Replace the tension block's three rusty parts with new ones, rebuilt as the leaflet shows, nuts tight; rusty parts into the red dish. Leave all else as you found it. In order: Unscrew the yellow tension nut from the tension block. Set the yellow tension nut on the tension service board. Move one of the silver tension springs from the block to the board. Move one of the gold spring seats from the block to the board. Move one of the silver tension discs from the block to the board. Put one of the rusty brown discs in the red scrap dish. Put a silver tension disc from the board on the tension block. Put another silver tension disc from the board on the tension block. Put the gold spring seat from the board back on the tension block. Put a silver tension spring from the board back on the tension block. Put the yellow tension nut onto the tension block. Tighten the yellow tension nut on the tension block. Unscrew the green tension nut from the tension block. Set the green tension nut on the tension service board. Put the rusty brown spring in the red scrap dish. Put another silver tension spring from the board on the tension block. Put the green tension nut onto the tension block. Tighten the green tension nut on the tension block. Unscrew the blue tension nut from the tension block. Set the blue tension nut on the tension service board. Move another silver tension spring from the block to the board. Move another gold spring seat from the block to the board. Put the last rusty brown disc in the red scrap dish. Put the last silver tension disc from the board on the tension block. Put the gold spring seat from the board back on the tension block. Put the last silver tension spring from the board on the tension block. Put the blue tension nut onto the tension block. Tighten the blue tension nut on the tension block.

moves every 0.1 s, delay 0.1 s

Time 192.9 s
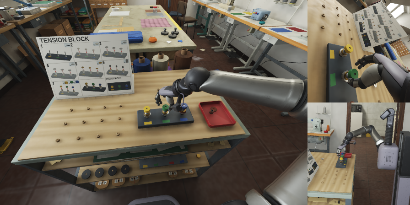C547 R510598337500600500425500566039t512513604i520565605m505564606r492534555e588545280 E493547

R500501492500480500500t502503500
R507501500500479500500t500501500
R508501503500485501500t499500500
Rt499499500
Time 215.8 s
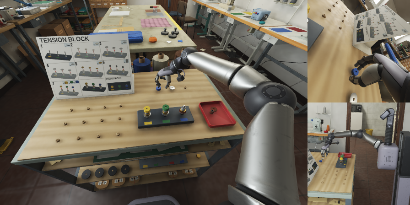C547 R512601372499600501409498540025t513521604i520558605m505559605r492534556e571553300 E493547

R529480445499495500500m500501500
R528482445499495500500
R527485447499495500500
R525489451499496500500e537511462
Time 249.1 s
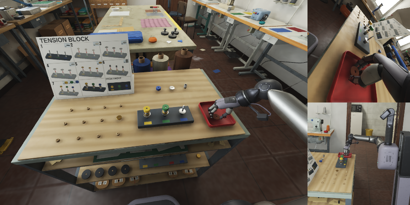C547 R570614336498600500404498529026t513520605i520559606m506558605r492537547e606577259 E493547

Rt500498500i500502500m500502500
Rt500497500i500504500m500503500
Rt500496500i500504500m500504500
Rt500495500i500504500m500504500r500499504
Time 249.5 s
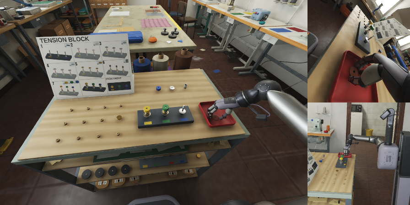C547 R570615336498600500404498529032t513517605i520562606m506561605r492537547e606577259 E493547

Rt499495500m500503500r500497505
Rr500498505
Rr500499505
hold
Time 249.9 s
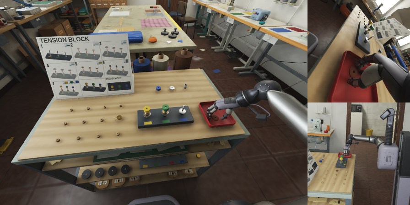C547 R570615336498600500404498529039t513513605i520565606m506564605r492534552e606577259 E493547

Rr500500503
Rt500500499
hold
Rt500501500
Rt500501500
hold
R500496499500501500500i500501500m500502500
R500491499500502500500
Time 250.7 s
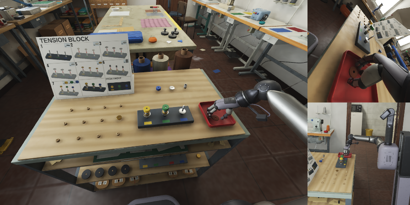C547 R570614336498600500404498529039t513513604i520565606m506564605r492534555e606577259 E493547

R498486501500503500500
R494482505500504500500
R487482514500505500500
R477485525500506500500
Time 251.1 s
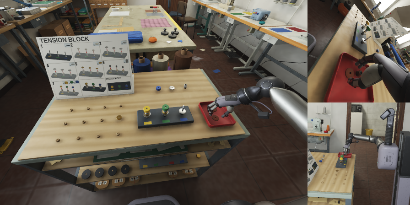C547 R569609337498600500406498533040t513513604i520565606m506566605r492534555e606575260 E493547

R468490536500506500500
R461493543500506500500
R458495548501506500500
R456497549501506500500
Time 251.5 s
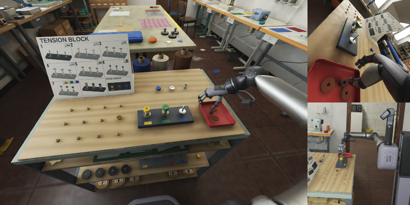C547 R557606351498600500408499540040t513513604i520565606m506566605r492534555e599563273 E493547

R456498550501506500500e465480547
R455499550501506500500
R455501550501506500500
R456502549501506500500
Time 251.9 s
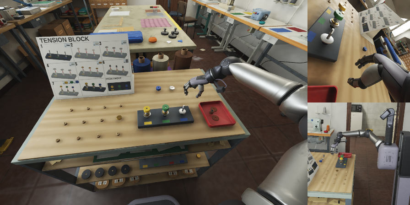C547 R543606368499600500411499546040t513513604i520565606m506566605r492534555e586556289 E493547

R458503546501506500500
R462504541501506500500
R468506534501506500500
R475507527501506500500
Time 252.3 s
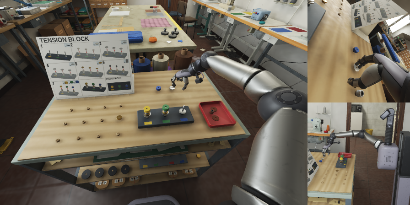C547 R530608382499600500415499552040t513513604i520565606m506566605r492534555e571557301 E493547

R482507519501506501500
R489507512
R494506506501503500500
hold
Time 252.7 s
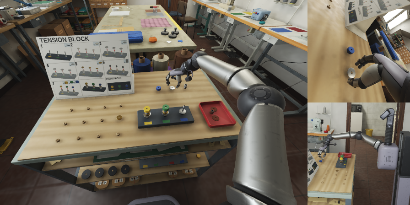C547 R525610388498600501418498557040t513513604i520565606m506566605r492534555e565559305 E493547

hold
R499499499500500500500
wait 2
R499503499
R499507499
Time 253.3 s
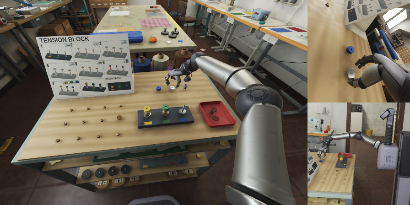C547 R525611388498600501418498557040t513513604i520565606m506566605r492534555e564560305 E493547

R500510499
R500509499
R500506499
R499503499
